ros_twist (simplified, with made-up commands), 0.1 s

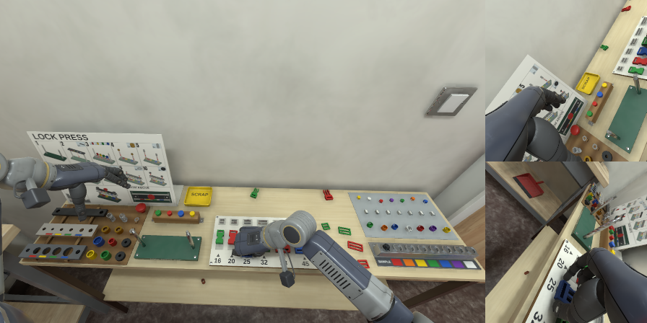R 375 2 826, 16 1 -99, -1 100 1, 22, tips 15 22 124, 15 73 125, 7 45 62, -10 43 56, -22 41 51. L 408 367 1044, 0 0 -100, -87 50 0, 96, tips 15 12 123, 21 -106 124, 4 -106 125, -13 -107 122, -28 -104 102. Base. Camera 115 5 1482, 71 3 -70, 5 -100 0

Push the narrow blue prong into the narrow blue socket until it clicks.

right_twist: {linear: {x: -0.044, y: -0.005, z: -0.002}, angular: {x: -0.02, y: 0.31, z: 0.00}}
right_gripper: {position: 0.024}
right_thumb: {thumb_x: 0.000, thumb_y: 0.000, thumb_z: 0.000}
right_index: {index_x: 0.000, index_y: 0.000, index_z: 0.000}
right_middle: {middle_x: 0.000, middle_y: -0.010, middle_z: 0.036}
right_ring: {ring_x: 0.003, ring_y: -0.020, ring_z: 0.023}
right_little: {little_x: -0.001, little_y: -0.016, little_z: 0.017}
left_twist: {linear: {x: 0.000, y: 0.000, z: 0.000}, angular: {x: 0.00, y: 0.00, z: 0.00}}
left_gripper: {position: 0.096}
left_thumb: {thumb_x: 0.000, thumb_y: 0.000, thumb_z: 0.000}
left_index: {index_x: 0.000, index_y: 0.000, index_z: 0.000}
left_middle: {middle_x: 0.000, middle_y: 0.000, middle_z: 0.000}
left_ring: {ring_x: 0.000, ring_y: 0.000, ring_z: 0.000}
left_little: {little_x: 0.000, little_y: 0.000, little_z: 0.000}
cmd_vel: {linear: {x: 0.000, y: 0.000}, angular: {z: 0.00}}
